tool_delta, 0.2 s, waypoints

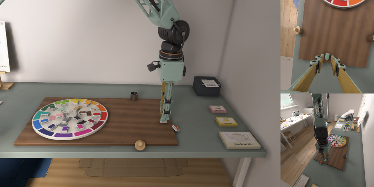R 127 504 843, 0 100 0, -6 0 100, 33. Base. Camera 566, 2 45 89, 100 -5 0

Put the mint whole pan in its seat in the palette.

R500500492500500500500 B500500500
